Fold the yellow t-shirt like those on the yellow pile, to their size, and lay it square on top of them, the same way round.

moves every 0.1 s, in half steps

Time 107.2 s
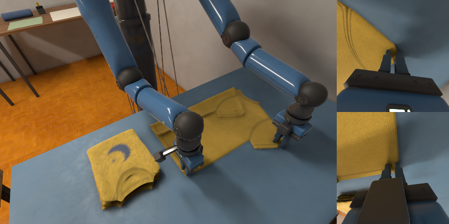C545 R509648323500600499553499415016e459596386 L596648349500600500552500415016e558572416

R496504506500500500492 L496504506500500500492
R495504507501500502492 L495504507500500500492
R496506509 L494504510500500500495
R497506508 L496504509
hold
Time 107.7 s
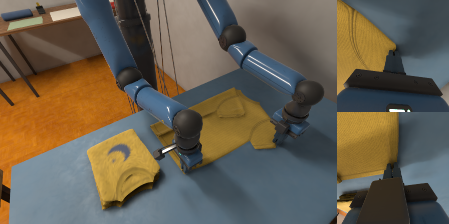C545 R508648324500600499553500415007e459597387 L595648350500600499552499415002e556577419

hold
L498504501
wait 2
R498504501 L498502501
R498504501499500498500 L498500501
R498502501 L500496500500500500500
R497500504499500498500 L498490501497500499500
R499500503497500499500 L499484503496500497500
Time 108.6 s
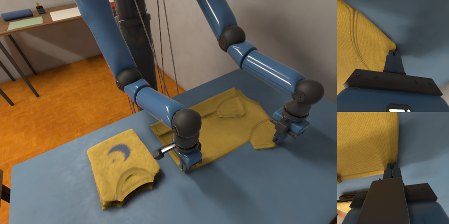C545 R508648324501600499553498415007e458598388 L595647350501600499552499415002e555578420

R499496503496500497500 L499480503496500497500
R499494503496500496500 L497476504496500497500
R496492502494500496500 L496476506494500496500
R497490504494500496500 L494472510494500496500
R498490505494500496500 L491470513494500496500
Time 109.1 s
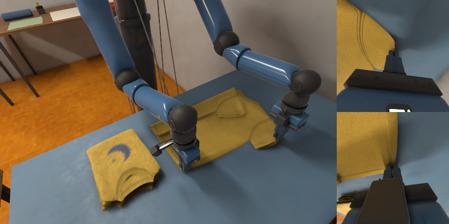C545 R507646325503600494553493415007e456600391 L594642352504600494552493415002e552584425

R496490506494500496500 L490468516493500495500
R496488506491500496500 L489466519493500495500
R495488507491500496500 L487466522491500496500
R493490508491500496500 L483466529491500496500
R494490510490500494500 L481466534491500496500
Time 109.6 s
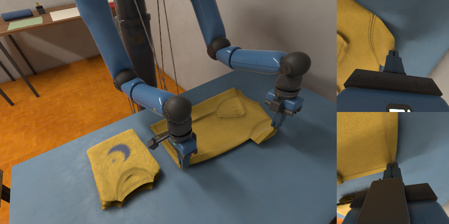C545 R506643327508599486552484416007e452603396 L591631358509599486551483416002e547593434

R493488513490500494500 L478468536491500496500
R491488513490500494500 L476470541491500496500
R492490515490500494500 L473472545492500493500
R490492516490500494500 L471476548490500494500
R488492517490500494500 L468480552490500494500
